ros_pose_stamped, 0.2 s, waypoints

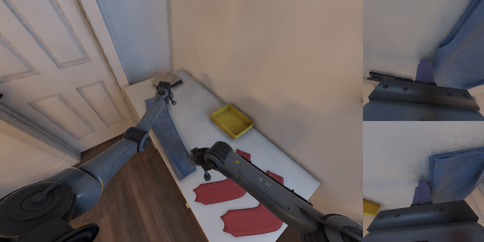R 458 164 23, 21 37 -90, -94 33 -8, 0. L 675 578 27, 26 27 -93, -92 35 -16, 0. Base. Head 40 52. Camera 217 48 675, 47 40 -79, 64 -77 0
right_pose: {position: {x: 0.4579, y: 0.1638, z: 0.0233}, orientation: {x: -0.569, y: 0.792, z: 0.093, w: 0.199}}
right_gripper: {position: 0.0000}
left_pose: {position: {x: 0.6752, y: 0.5781, z: 0.0268}, orientation: {x: -0.570, y: 0.799, z: 0.034, w: 0.187}}
left_gripper: {position: 0.0000}
base: {forward: 0.0000, left: 0.0000, turn_left: 0.000}
head: {pan: 0.699, tilt: 0.907}

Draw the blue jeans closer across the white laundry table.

right_pose: {position: {x: 0.4577, y: 0.1636, z: 0.0184}, orientation: {x: -0.569, y: 0.792, z: 0.093, w: 0.199}}
left_pose: {position: {x: 0.6752, y: 0.5780, z: 0.0198}, orientation: {x: -0.570, y: 0.799, z: 0.034, w: 0.189}}
base: {forward: 0.0007, left: -0.0002, turn_left: 0.000}
head: {pan: 0.682, tilt: 0.909}
